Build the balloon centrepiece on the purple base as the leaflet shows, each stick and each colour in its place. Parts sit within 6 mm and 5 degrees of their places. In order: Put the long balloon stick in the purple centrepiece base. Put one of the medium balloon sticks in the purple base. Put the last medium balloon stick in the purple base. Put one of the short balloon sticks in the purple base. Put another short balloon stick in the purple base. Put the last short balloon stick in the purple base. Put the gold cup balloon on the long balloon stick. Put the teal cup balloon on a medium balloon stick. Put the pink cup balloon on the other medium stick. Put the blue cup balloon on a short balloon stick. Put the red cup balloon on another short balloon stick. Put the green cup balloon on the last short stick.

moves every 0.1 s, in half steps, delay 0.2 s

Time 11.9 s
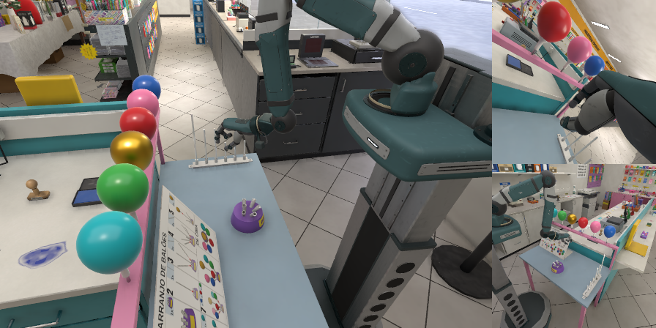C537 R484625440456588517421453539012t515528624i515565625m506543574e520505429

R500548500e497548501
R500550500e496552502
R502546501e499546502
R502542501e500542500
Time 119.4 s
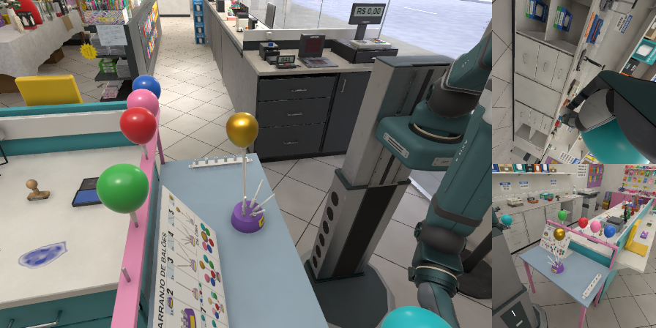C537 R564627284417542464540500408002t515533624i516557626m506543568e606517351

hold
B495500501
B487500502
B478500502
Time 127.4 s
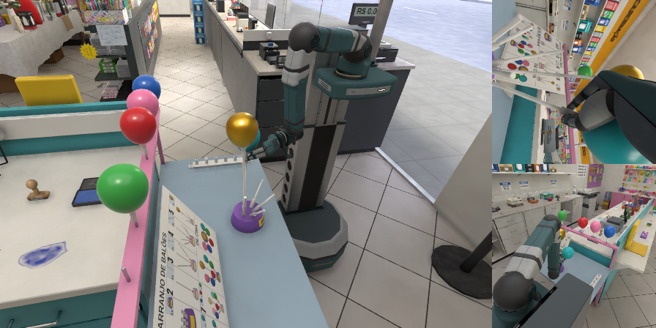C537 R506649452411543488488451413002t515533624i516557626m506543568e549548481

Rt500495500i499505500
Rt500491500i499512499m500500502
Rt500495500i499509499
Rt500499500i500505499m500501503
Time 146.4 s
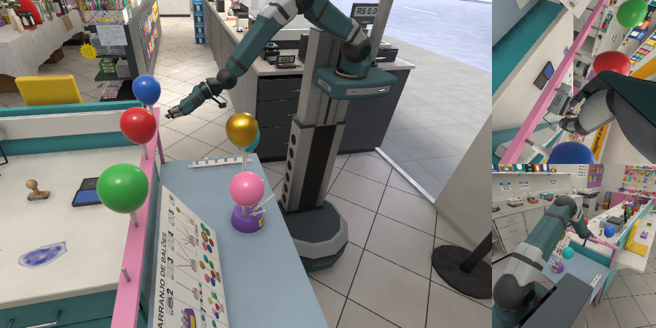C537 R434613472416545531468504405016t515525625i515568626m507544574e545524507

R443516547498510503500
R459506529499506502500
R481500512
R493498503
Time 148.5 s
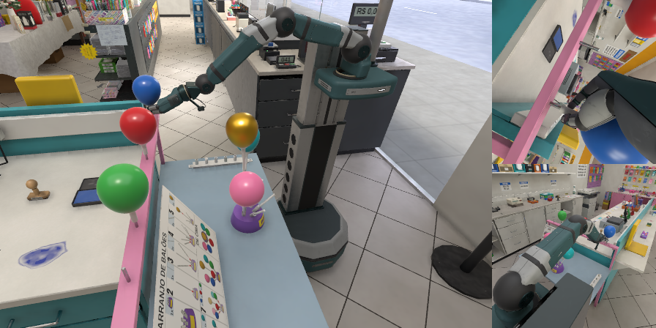C537 R411619490419542540456500410003t515534625i516560626m507544574e535542513

Rm500500497
Rt500507498i501493498
Rt500506499m500500497
hold
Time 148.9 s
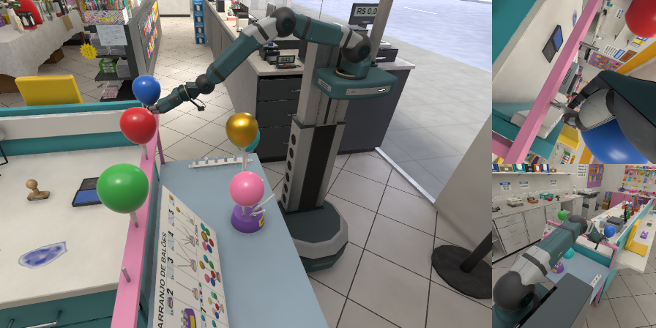C537 R411619490419542540456500410002t515534624i516559625m507544572e535542513

hold
R500478500
R501458498
R509446489501498498500
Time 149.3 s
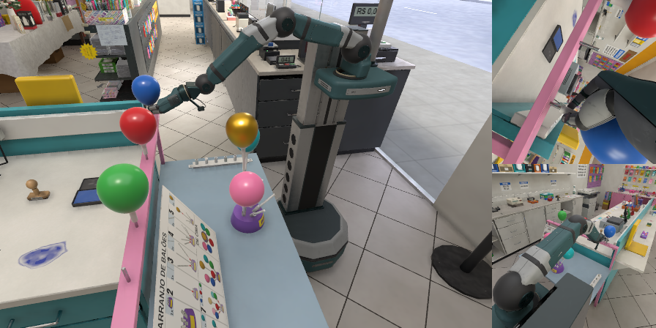C537 R411619490419542540456500410002t515534625i516559626m507544570e535542513

R520444479504496498500
R535444461504492498500
R549446446507488497500
R559452433508486495500
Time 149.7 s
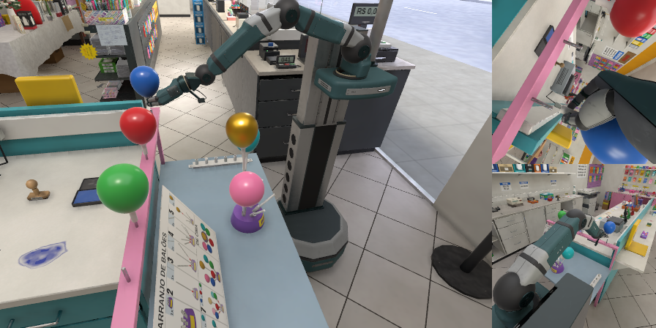C537 R414607487418542538459502409002t515534625i516559626m507544570e540530512

R565460427509484494500
R566466426509484494500
R567468424510482495500
R568472422510482495500
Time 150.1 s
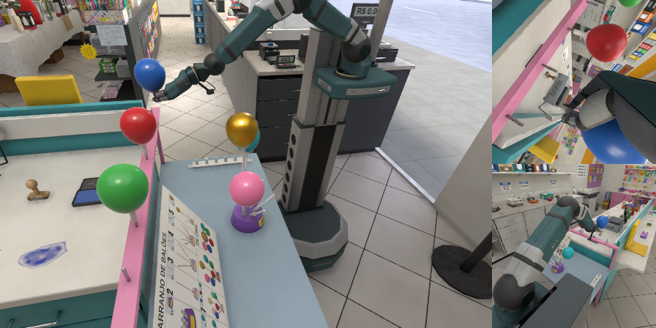C537 R426598474416543532468507406002t515534625i516559626m507544570e547521509

R571474421510482495500
R571478421509482496500
R571478421509480496500
R571480421510480495500
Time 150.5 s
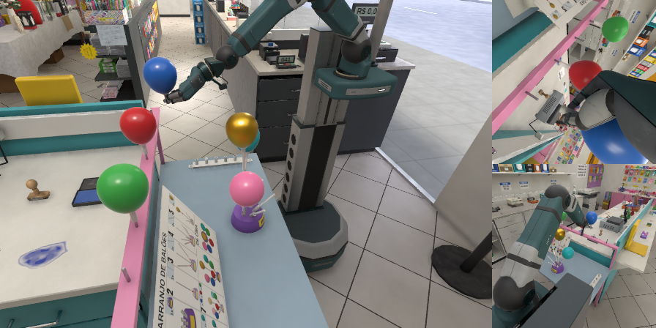C537 R442591454413544523483517403002t515534625i516559626m507544570e558510503

R572480420509480496500
R574482421509480496500
R575484422511478497500
R576488425511478497500
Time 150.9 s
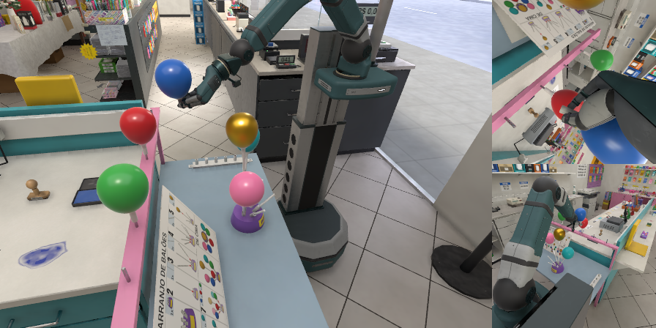C537 R456587439412545514496523403002t515534625i516559626m507544570e564506500

R578490426510478499500
R580494427510478499500
R583500429512476500500
R585508432511476502500
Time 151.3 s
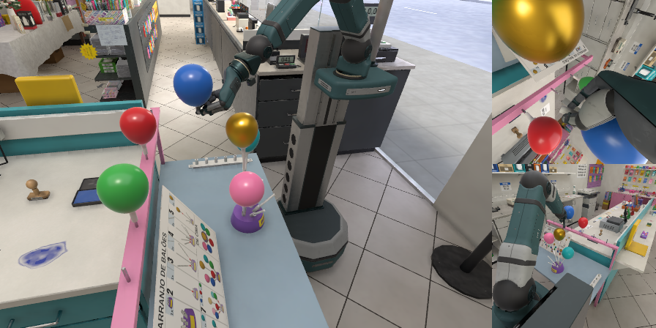C537 R472585422411545503512531406002t515534625i516559626m507544570e571503496

R588516436511476502500
R590524444511476502500
R592536455510476503500
R592548467509478505500
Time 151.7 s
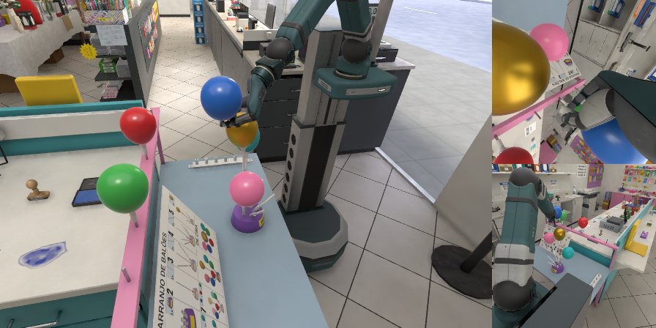C537 R490586407411545491529539412002t515534625i516559626m507544570e577502491

R589560477507478504500
R584568485507480504500
R580576492506480506500
R573582495506482506500
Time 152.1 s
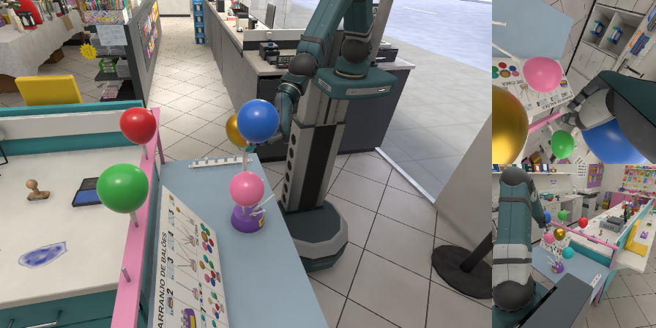C537 R510596399412543479541546421002t515534625i516559626m507544570e582502487

R563586496506484506500
R553596497506484506500t502506499i501495499m500500499
R542600497506486506500
R530604497504488505500
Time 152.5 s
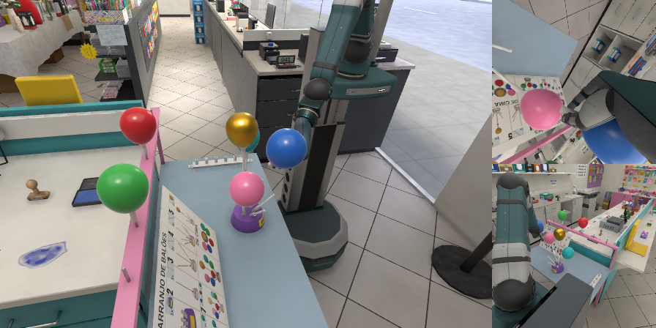C537 R526616398414540468550552431002t515534625i516559626m507544569e583509478

R518606497504492505500
R503606499502494504500
R491604504502498504500
R477596512502502501500
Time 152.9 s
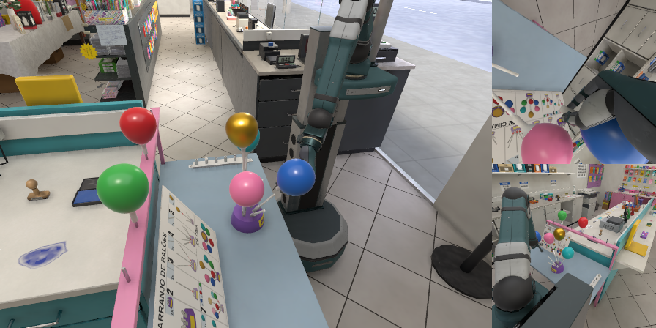C537 R531639397415537463553557437001t516535625i516559626m507544569e579525467

R466586517501506498500
R471564520500506500500
R483542520500504500500
R493520512
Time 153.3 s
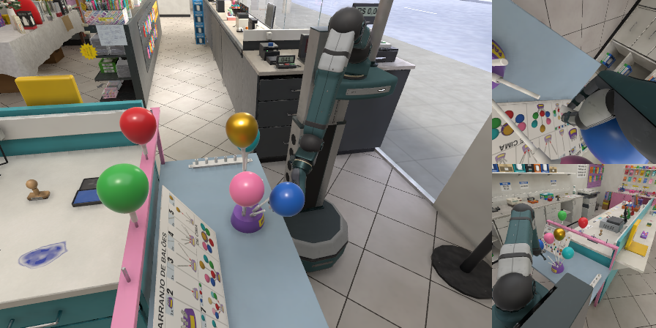C537 R526658399414537465551558436001t516535625i516559626m507544569e574537463

hold
hold
Rt500505498i501493498
hold
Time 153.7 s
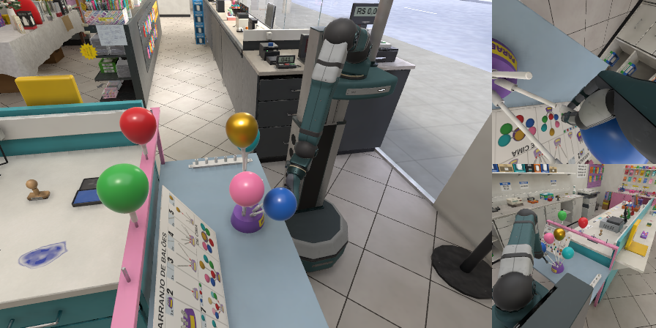C537 R524664402413537467549558435001t516535625i516559626m507544569e572542463

R501500503505498499500
R499502506510498499500
R499502506
R498504503
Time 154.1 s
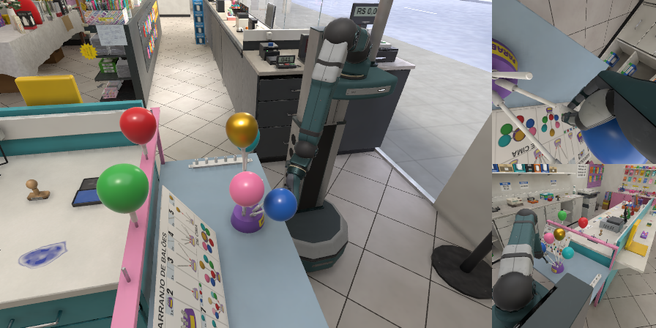C537 R524664402413538467550559437001t516535625i516559626m507544569e572542463

R498506503
R498506503
R498506503
R498506503
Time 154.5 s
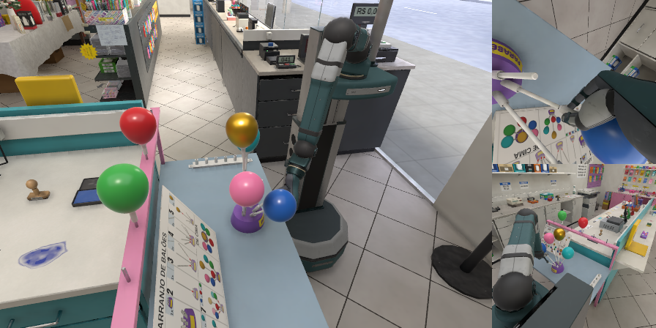C537 R524665404414539468550561438001t516535624i516559626m507544569e571542463

R498504503
hold
hold
hold
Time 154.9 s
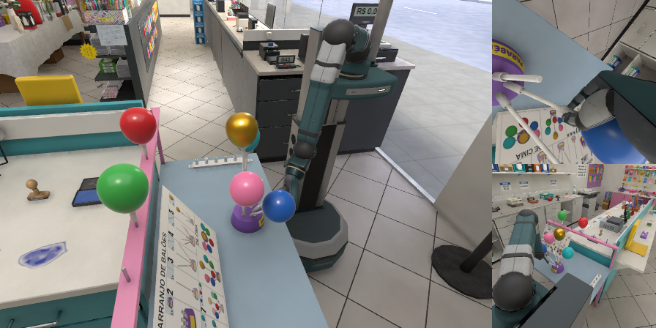C537 R523666404413538468550561438001t516535624i516559626m507544569e571543463

R499504502
R497508505500502500500
R494510506
R494508506
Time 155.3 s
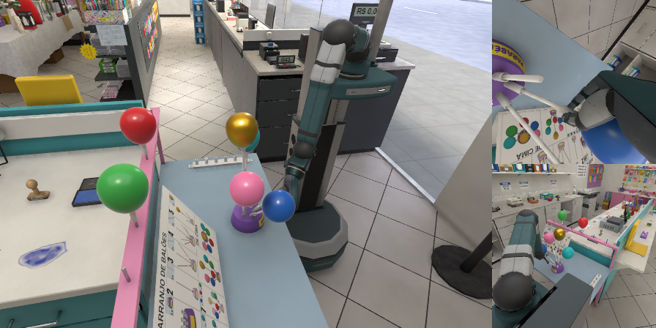C537 R523666404413538468550561438001t516535624i516559626m507544569e571543463

R496508507
R497508505500502500500
R498506503
R498504503
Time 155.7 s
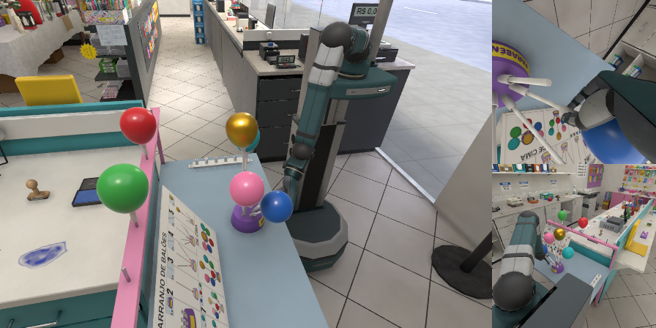C537 R522668406413538469549561438001t516535624i516559626m507544569e570545463

hold
Rt500504499i501495498
Rt500501500i500498500
Rt500499500i500501500
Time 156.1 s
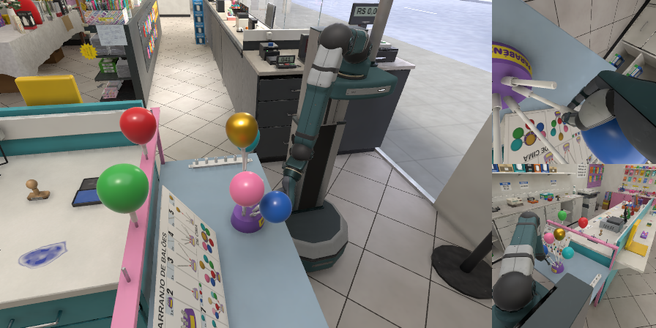C537 R522669407413538470549561437001t516535624i516559626m507544569e569546463

Rt500497500i499503500
Rt500495500i499505500
Rt500491499i499509499m500500502
Rt500494499i500506499
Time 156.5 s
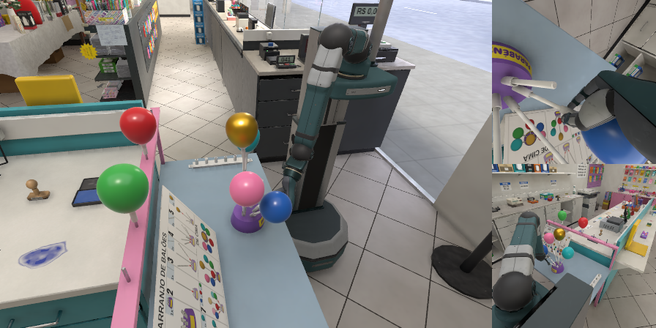C537 R522669407413538469549561437004t516533625i516560626m507544569e569546463

Rt500497500
Rm499500502
Rm499500502
Ri500499500m500500502
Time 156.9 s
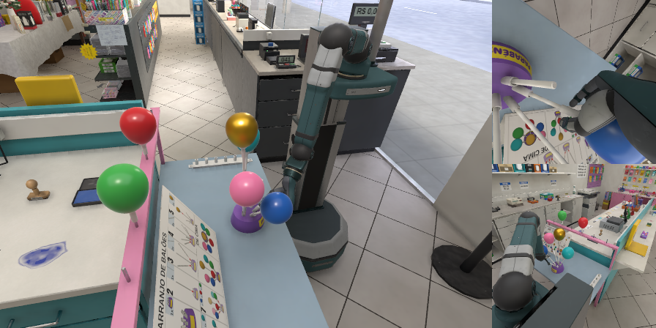C537 R522669407413538469549561437014t516526624i515567625m507544571e569546463

Rm500500502
Rm500500502
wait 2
R516500512t499499500i499501500
R531498526500498500500
R538488534
R537472539503498499500t500499500i500501500
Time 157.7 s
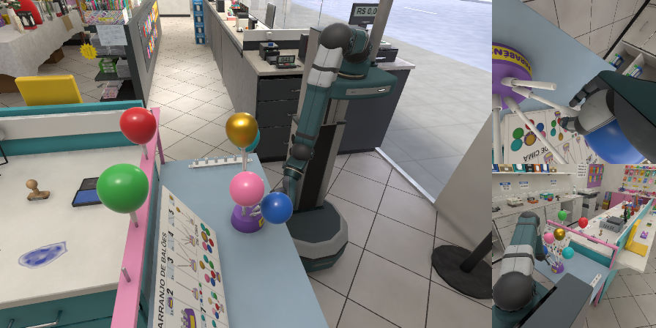C537 R524669408413539469549561438014t515526625i515567625m506544574e570544463

R533450541505498499500
R531428542507498497500
R521414531508500495500
R510408515509500494500
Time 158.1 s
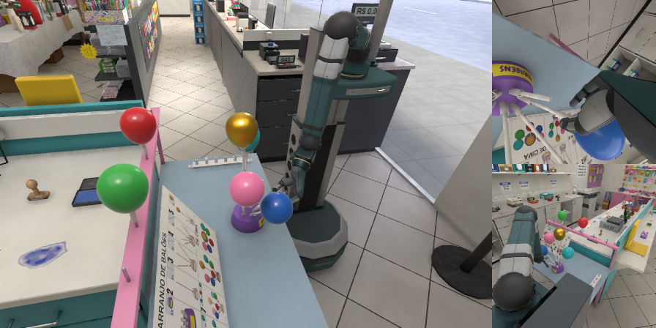C537 R531663415414540468551561440015t515525625i515568625m506544574e573536465

R494404494509502494500
R483402478507502492500
R472402465506504494500
R468406457504504493500
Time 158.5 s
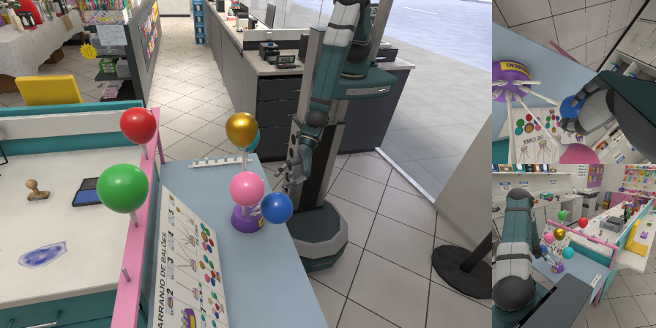C537 R534644419416545470553563443016t515525625i515568625m506544574e578517474

R460412450504506493500
R454418449504506493500
R447420449504508493500
R439424454501510494500
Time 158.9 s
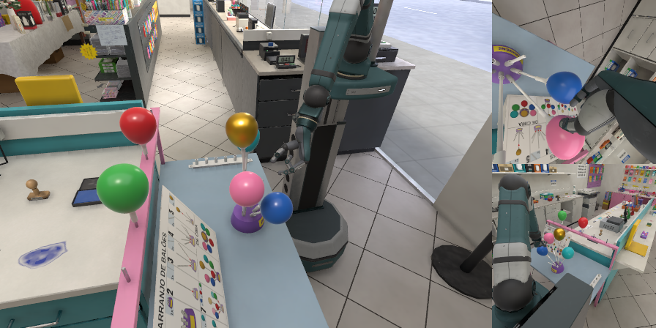C537 R528623410417550475555562444016t515525625i515568625m506544574e583506481

R430430462499514495500
R421436473499516495500
R411446488499518495500
R404456500496520495500
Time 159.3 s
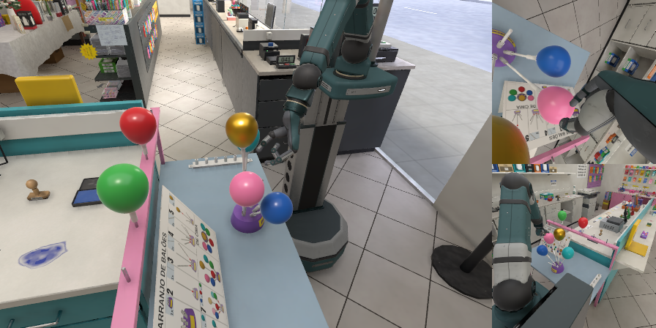C537 R515607400418554482553560440016t515525625i515568625m506544574e581506483

R400468514493524496500
R400478526492524498500
R401488536490524501500
R403498544489524503500
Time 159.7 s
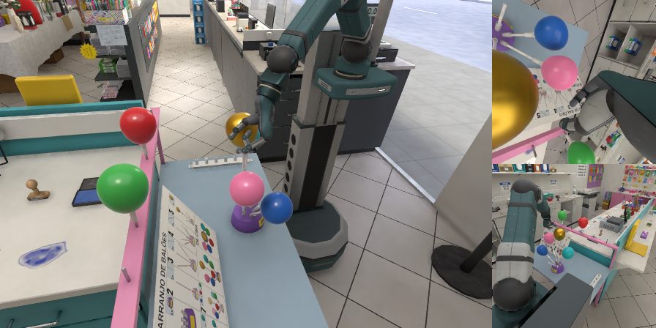C537 R492597401419558496544556430016t515525625i515568625m506544574e571512483

R409508550487524502500
R411516554486524503500
R413524555482524506500
R415532556480526509500
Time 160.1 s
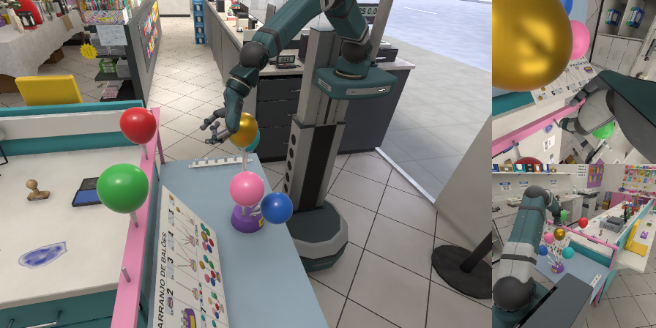C537 R473597410418558505531551420016t515525625i515568625m506544574e565516485

R421540550478524510500
R427544540475522511500
R438546525474520512500
R445546513470518515500
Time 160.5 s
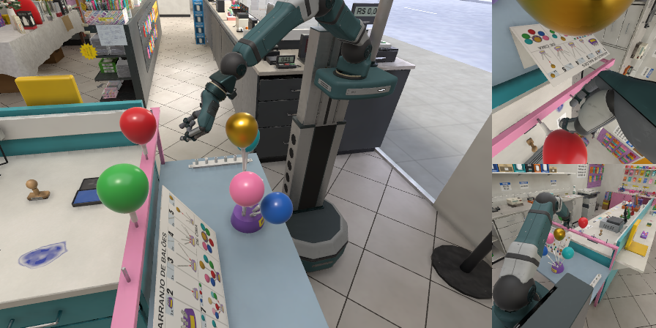C537 R455603422417555512512540409016t515525625i515568625m506544574e556523488

R453544500469516516500
R460540490469512516500
R465534481472508516500
R467528480477506514500
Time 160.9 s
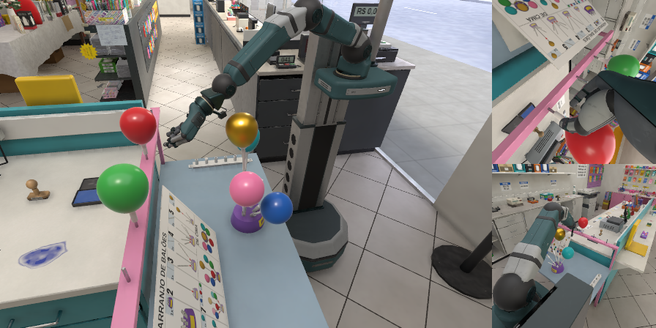C537 R441614425414549513494517402016t515525625i515568625m506544574e548537488

R472516485485504510500
R475508492491502506500
R484504495495502504500
hold
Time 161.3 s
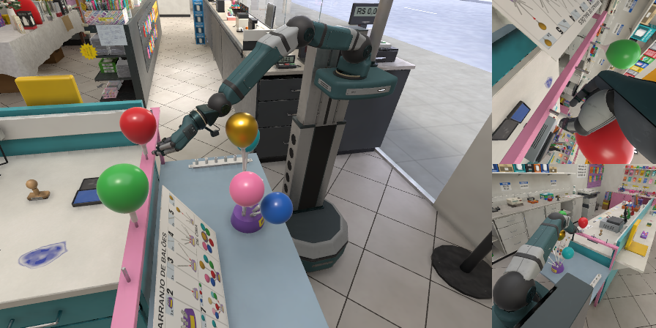C537 R434619422411544511489502401016t515525625i515568625m506544574e545546487

hold
hold
hold
hold
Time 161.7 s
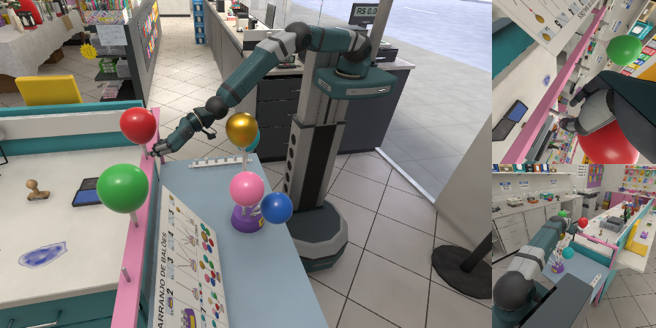C537 R432619422410542510489500401016t515525625i515568625m506544574e545549487

R487498499t500501500i500499500
R474498501500502500500
R469500500
R474500501500502500500
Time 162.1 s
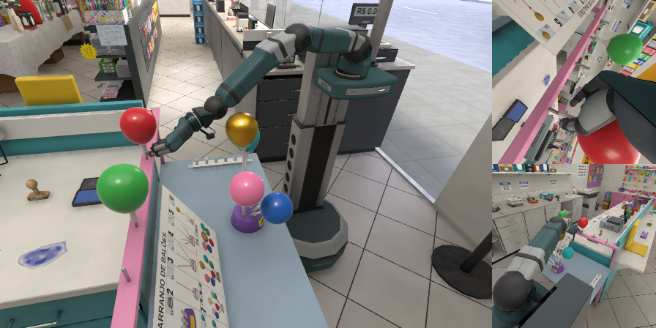C537 R430619422410542511488500401015t515526625i515568625m506544574e544550487

R486500501
hold
hold
Rt500506500i500496500
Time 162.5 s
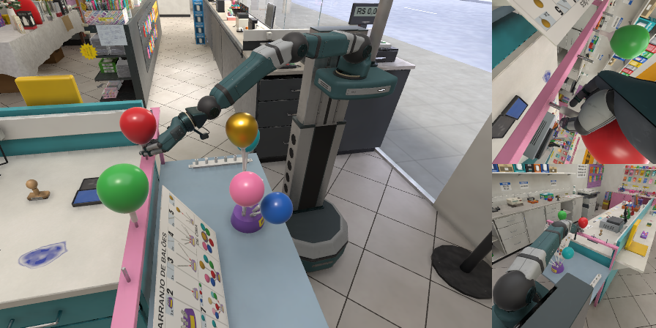C537 R426619422410543512487500401015t515526625i515568625m506544574e543557488

hold
Ri500496500
Rt500505500i500495500
Rt500505500
Rt500505500i500495500
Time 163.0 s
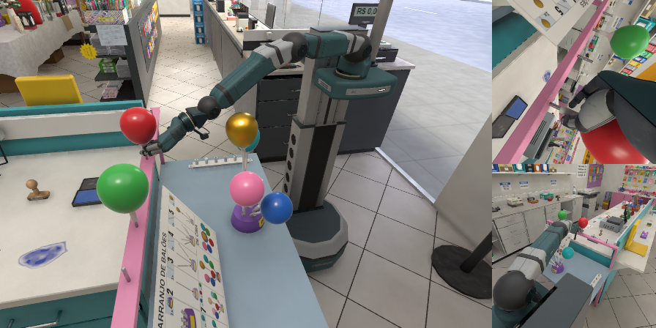C537 R426619422410542512487500401007t515532625i516564625m506544574e543557488

Rt500501500i501495500
Ri501495500
Rt500505499i500497499m500500499
Rt500507498m500500497
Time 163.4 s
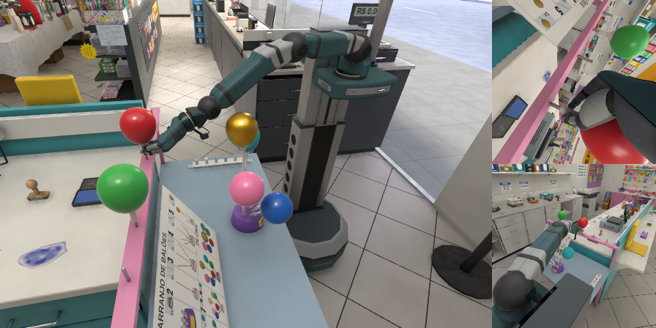C537 R426619422410542512487500401003t515534625i516559626m506544574e543557488

Rt500509498i500496499
Rt501507498m500500497
Ri501495499m500500497
Ri501495498
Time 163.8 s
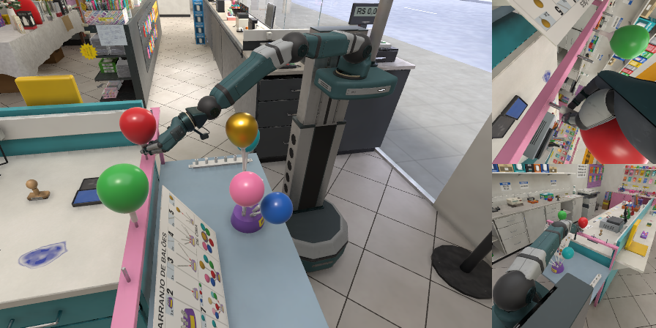C537 R426619422410542512487500401002t515535625i516559626m506544572e543557488

hold
R500496500
R500478500
R503458499
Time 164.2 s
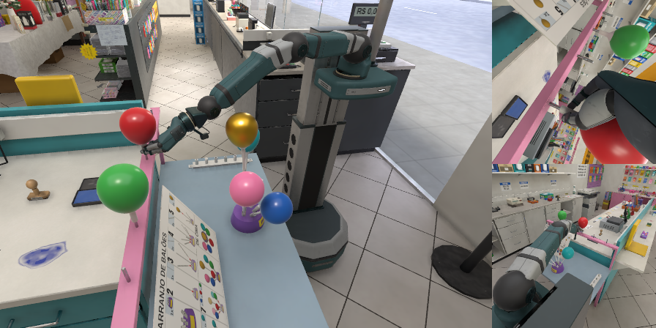C537 R426619422410542512487500401001t515535625i516559626m506544569e543557488

R510444499503498499500
R520432498505496499500
R538422495511494497500
R556418492516490496500
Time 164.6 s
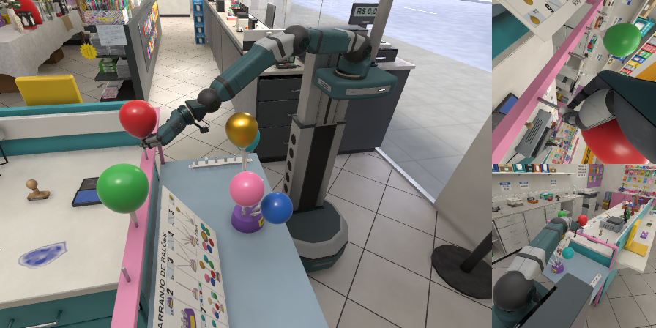C537 R426611422410542512488501401001t515535625i516559626m506544569e544550488

R573422488521486496500
R582430484521484496500
R589442481517484499500
R593454477516482500500
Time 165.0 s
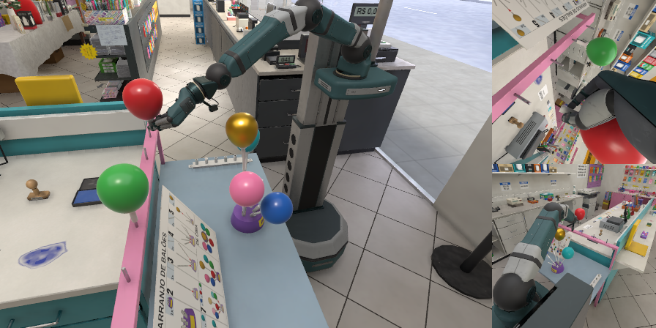C537 R440592419410543509497514401001t515535625i516559626m506544569e554524489

R598468473513482501500
R603480469510480503500
R602490466509480505500
R603498464506480506500
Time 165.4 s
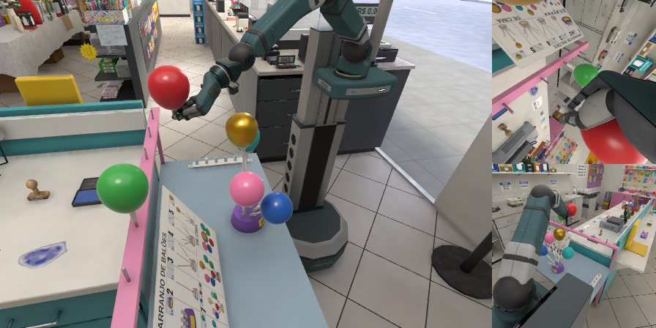C537 R461583413409541501510524404001t515535625i516559626m506544569e566510491

R603508464504480509500
R602516466501480510500
R601524468500480512500
R601530472499480513500
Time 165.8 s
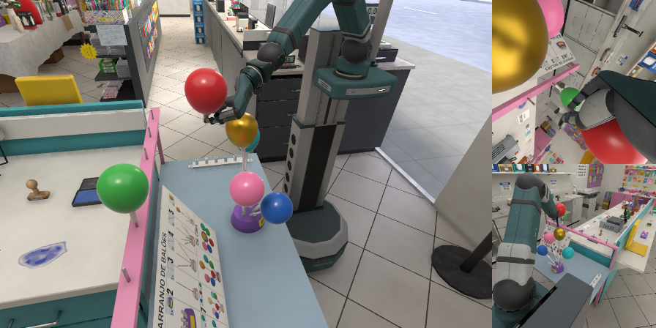C537 R481583406407536490521529407001t515535625i516559626m506544569e574504491

R601542480497482512500
R598552489494482513500
R589564500493484515500
R580574511493486515500
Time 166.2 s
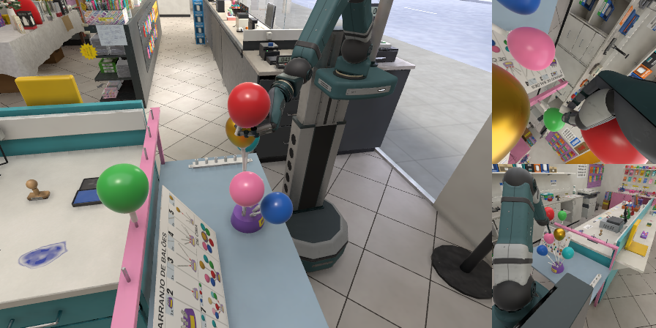C537 R505590400407526475533530410001t515535625i516559626m506544569e582502487

R571582522492488516500
R563586531491490515500
R557590537491492515500
R551590540489494514500
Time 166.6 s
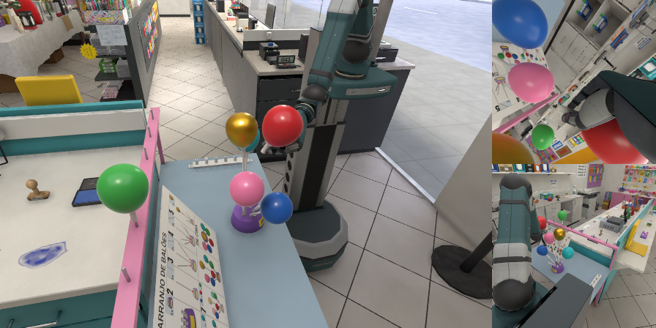C537 R520604402407515465537530412001t515535625i516559626m506544569e581507481

R547592542489494514500
R544594543491496515500
R537594543491496515500
R531596545490498513500
